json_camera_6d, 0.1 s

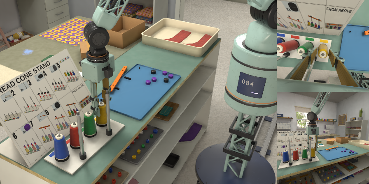R -163 65 1430, -1 84 54, 54 -46 71, 56. Base. Camera 931, 1 -84 -54
{"arm": {"position": [-0.163, 0.065, 1.430], "rotation": [-0.845, -0.295, 0.446, 0.535, -0.456, 0.711], "gripper": 0.056}, "base": [0.000, 0.000, 0.000]}

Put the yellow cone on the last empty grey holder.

{"arm": {"position": [-0.162, 0.065, 1.430], "rotation": [-0.845, -0.296, 0.446, 0.535, -0.456, 0.711], "gripper": 0.058}, "base": [0.000, 0.000, 0.000]}
